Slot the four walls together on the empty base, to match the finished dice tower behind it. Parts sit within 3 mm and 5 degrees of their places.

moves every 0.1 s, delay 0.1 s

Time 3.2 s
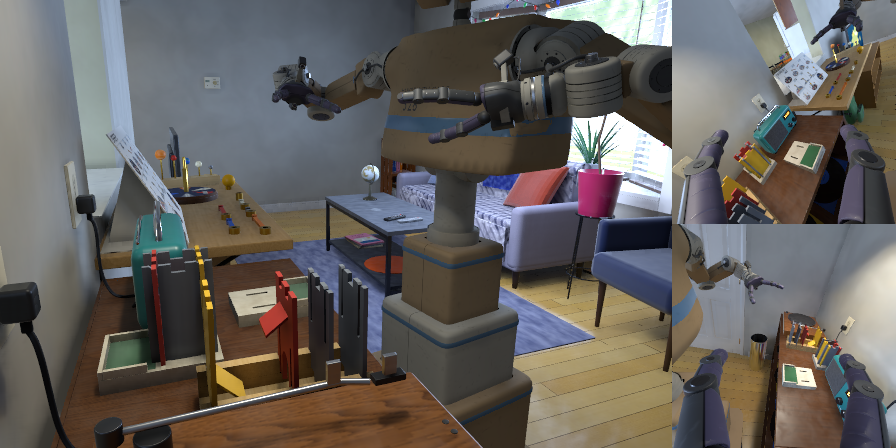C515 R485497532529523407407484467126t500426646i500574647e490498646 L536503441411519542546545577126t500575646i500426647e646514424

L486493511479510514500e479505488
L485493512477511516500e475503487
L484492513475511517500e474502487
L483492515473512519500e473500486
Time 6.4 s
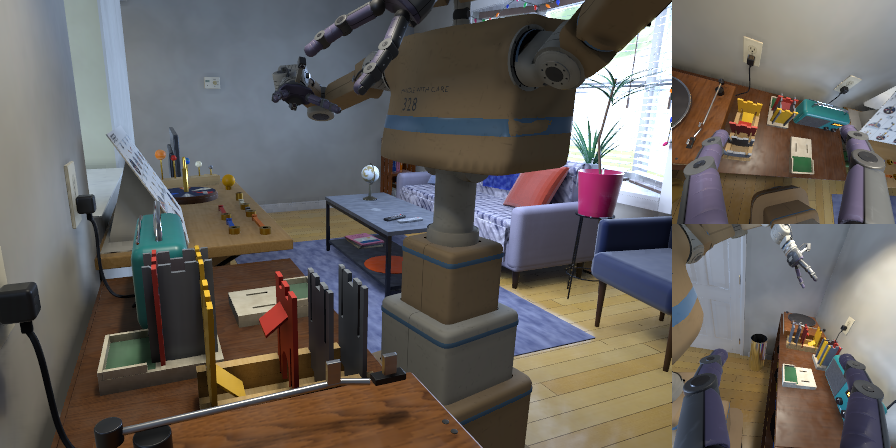C515 R485497532529523407407484467126t500426646i500574647e490498646 L503483404427568490459469586126t500575646i500426647e607444406

L509480480483504500500e508490506
L509481483485503500500e507491506
L508484486488503500500e507492505
L507487489490503500500e505494504
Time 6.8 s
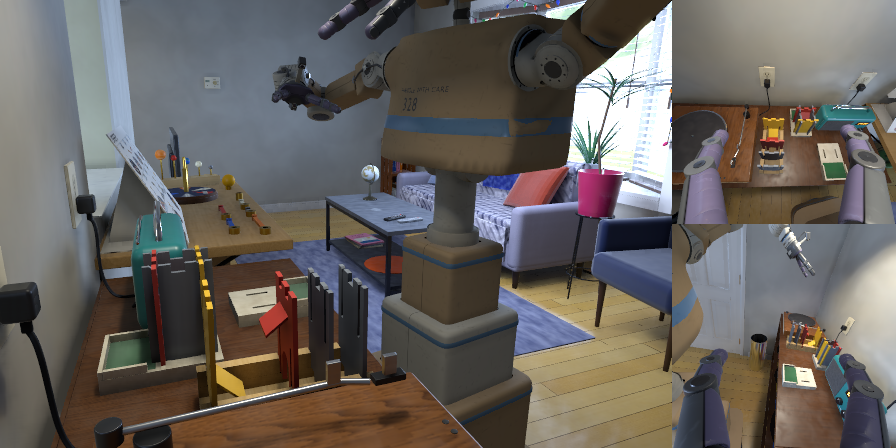C515 R485497532529523407407484467126t500426646i500574647e490498646 L506475396426564480465489593126t500575646i500426647e612439408

L505490493493501500500
L504494496496500500500
L502497498
hold
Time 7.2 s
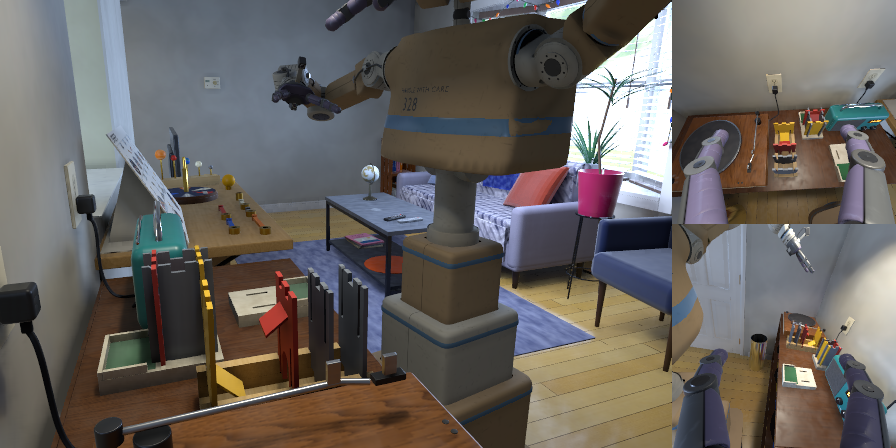C515 R485497532529523407407484467126t500426646i500574647e490498646 L508471392425562475467500595126t500575646i500426647e614438410

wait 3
L502498501
L502497502
hold
hold
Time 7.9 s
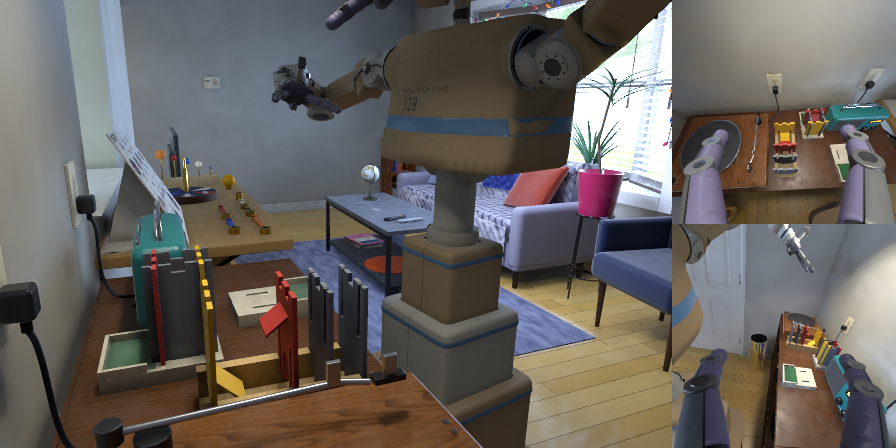C515 R485497532529523407407484467126t500426646i500574647e490498646 L509471392425562475467500595126t500575646i500426647e614438410

hold
R501500501 L502500501
R501504501e499506499 L502504501e497509497
R502509501e499511499 L501509500e496517495
R501513501e499516499 L501514500e495522495
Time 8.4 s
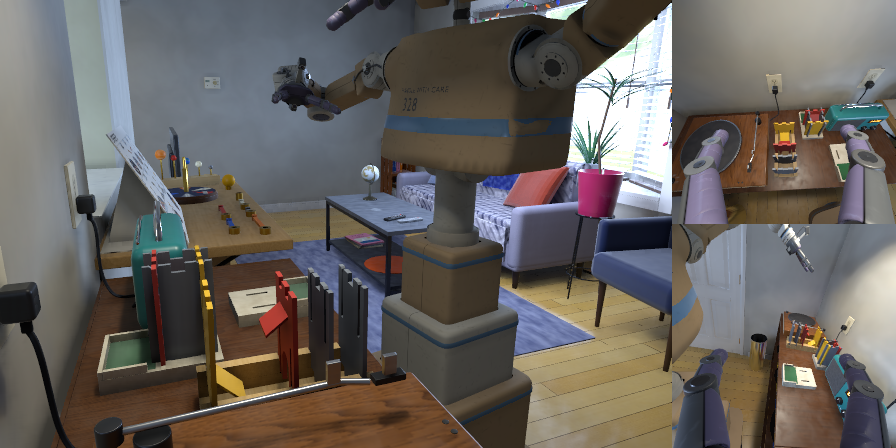C515 R485499532529523407407484467126t500426646i500574647e491499646 L509472392425562475467500595126t500575646i500426647e614439409

R501517501e499519499 L501517500e495526495
R501521501e499522499 L501521501e495529495
R501525501e500525499 L501525501e496531494
R502524501e500524499 L501524500e496529495
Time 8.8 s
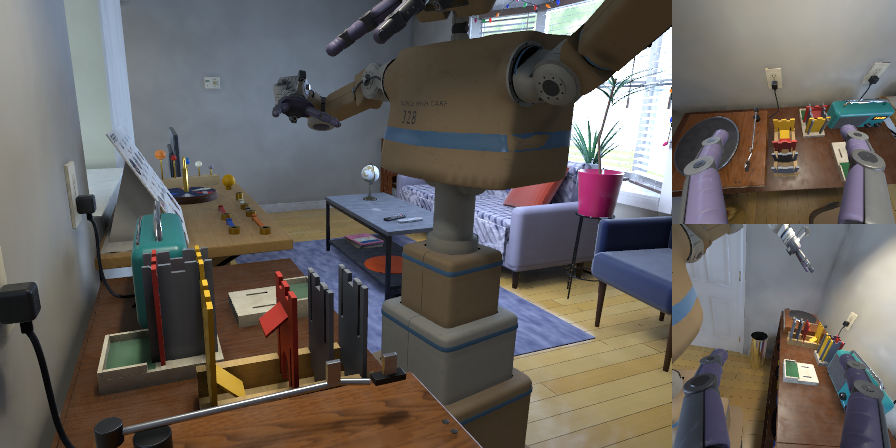C515 R485507532529523407407484467126t500426646i500574647e491507646 L509480392426562475467499595126t500575646i500426647e613451407

R502521500e499522499 L501521500e496526496
R501519500e499520499 L501519501e496524497
R501517501e499519499 L501517501e496522498
R501517501e499519499 L501517501e496522498
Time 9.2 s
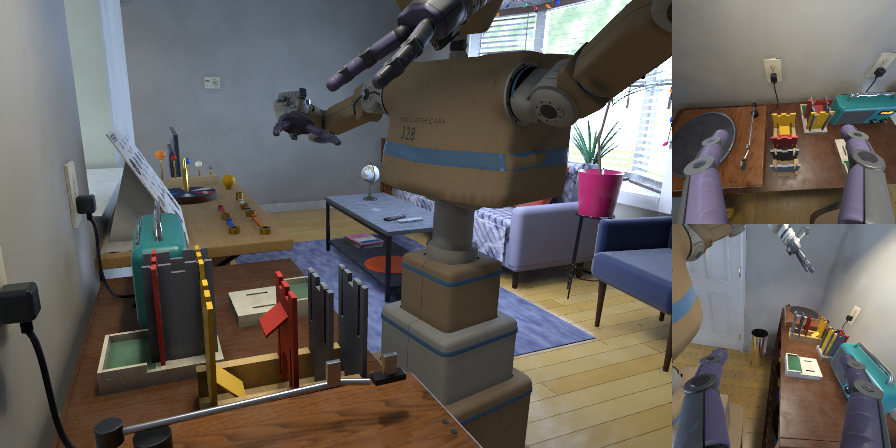C515 R485517532529523407407484467126t500426646i500574647e491517646 L508491392425562475467499595126t500575646i500426647e612463405

R501517501e499519499 L501516501e496522498
R501516501e499518499 L501517500e496521498
R501517501e499519499 L501518500e496522498
R501518501e499519499 L501517501e496522498
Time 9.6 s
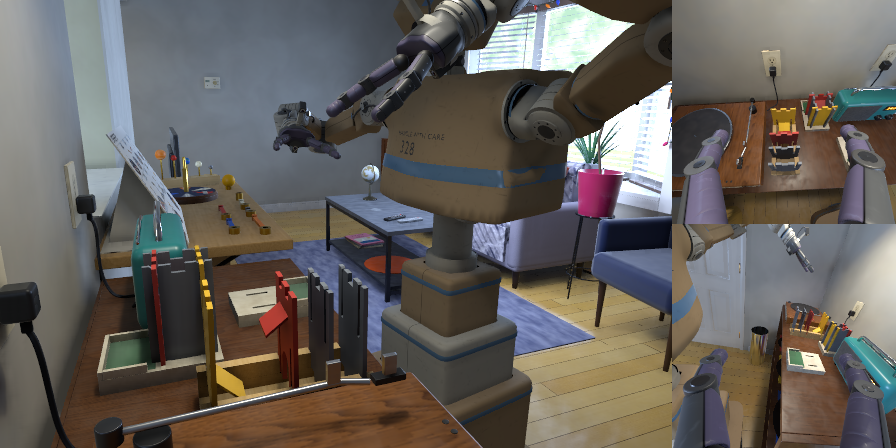C515 R485525532529523407407484467126t500426646i500574647e491525646 L508499392426562475467500594126t500575646i500426647e611472404

R501518501e499520499 L501518501e496522498
R501517501e499519499 L501517501e496522498
R501516501e498518500 L501516501e496521498
R502518501e499520499 L502518500e496523498
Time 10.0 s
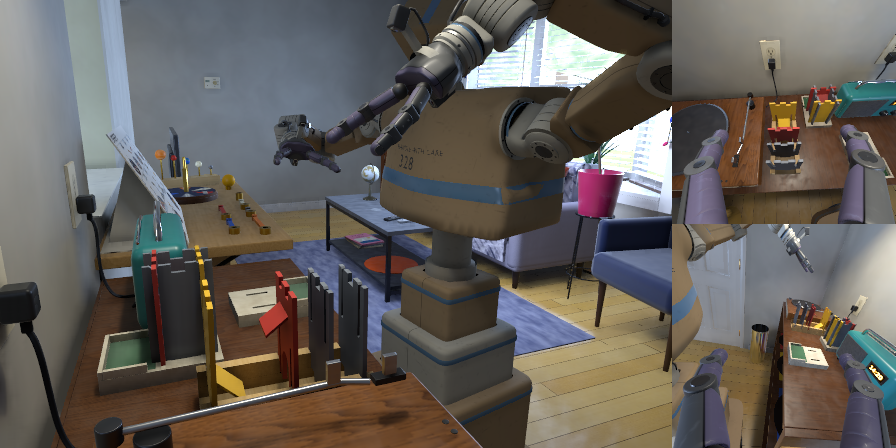C515 R485532532529523407407484467126t500426646i500574647e491534646 L508506392426562475467500595126t500575646i500426647e610482403

R502519501e499521499 L502519500e496524497
R501519501e499520499 L501519500e495524497
R501519501e499520499 L501518500e495523498
R501518501e498520499 L501517501e495522498
